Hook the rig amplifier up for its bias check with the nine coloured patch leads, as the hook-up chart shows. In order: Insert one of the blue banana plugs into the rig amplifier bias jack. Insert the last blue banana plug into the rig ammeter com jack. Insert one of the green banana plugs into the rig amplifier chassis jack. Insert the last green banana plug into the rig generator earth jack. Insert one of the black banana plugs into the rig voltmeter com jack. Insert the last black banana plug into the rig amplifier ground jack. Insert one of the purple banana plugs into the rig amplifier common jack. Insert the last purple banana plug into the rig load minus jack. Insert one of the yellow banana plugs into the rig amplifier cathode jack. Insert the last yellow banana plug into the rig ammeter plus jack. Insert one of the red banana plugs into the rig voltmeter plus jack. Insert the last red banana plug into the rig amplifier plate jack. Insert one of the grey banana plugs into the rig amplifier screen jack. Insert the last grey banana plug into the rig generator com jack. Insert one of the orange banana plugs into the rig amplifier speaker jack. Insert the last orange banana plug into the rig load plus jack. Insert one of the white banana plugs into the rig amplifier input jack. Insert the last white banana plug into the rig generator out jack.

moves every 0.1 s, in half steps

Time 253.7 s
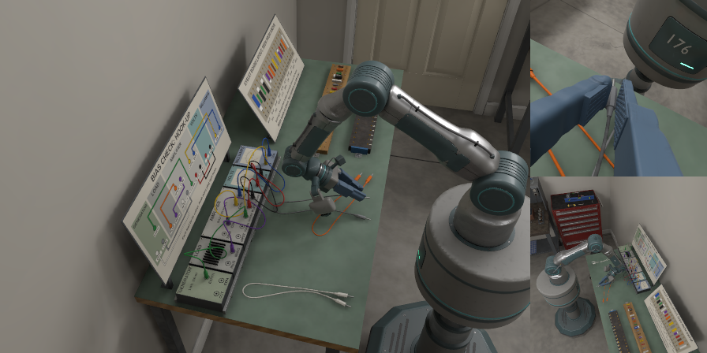C548 R561814513580559490491494401009e554698501

R453446485517498532500
R445456482515498534500
R438468479515498534500
R434474480514498536500
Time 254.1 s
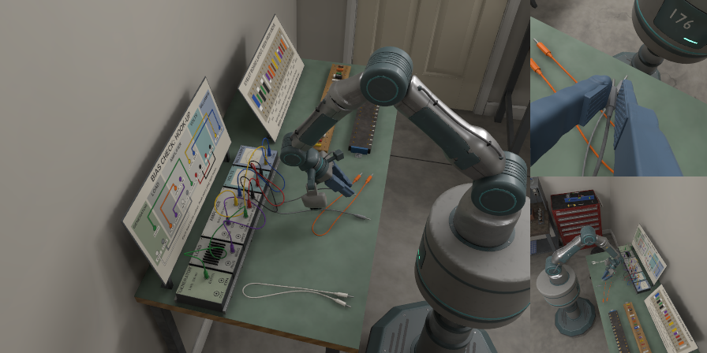C548 R550806510565576498493504400009e562683492

R430480478514498536500
R428480477512500537500
R426482477512500537500
R424480477510502539500
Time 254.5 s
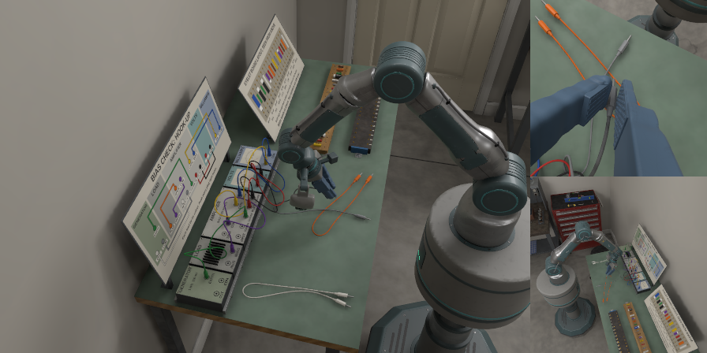C548 R534803505544590506492511401009e567675485

R422480478508502539500
R420480478506504540500
R418482478506504538500
R416482479506506538500
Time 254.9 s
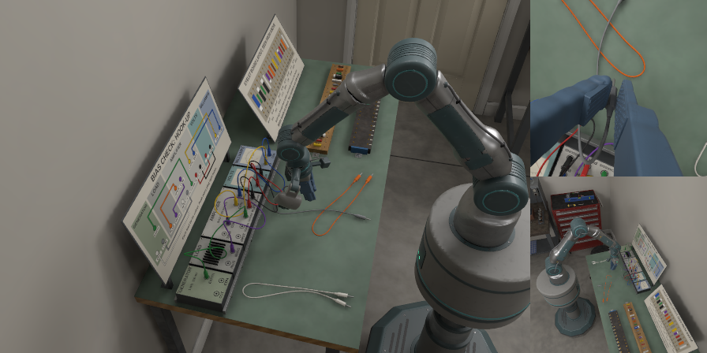C548 R518799501519598510486512402009e572670480

R415482477504506540500
R413480477502506540500
R411480475500506540500
R410480477500508538500
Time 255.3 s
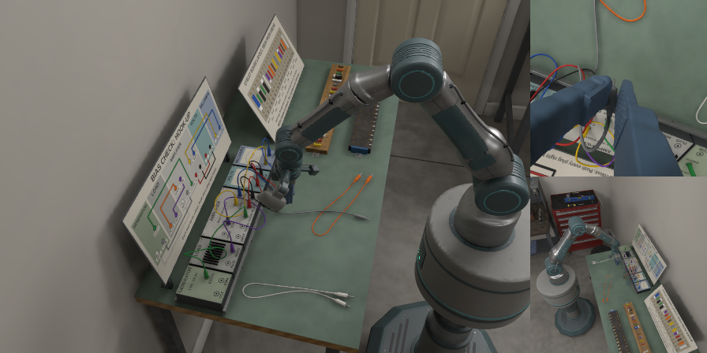C548 R500796496493599511478509403009e573668476

R407482476500508538500
R405484476498508539500
R401494477496510539500
R404508480493510535500
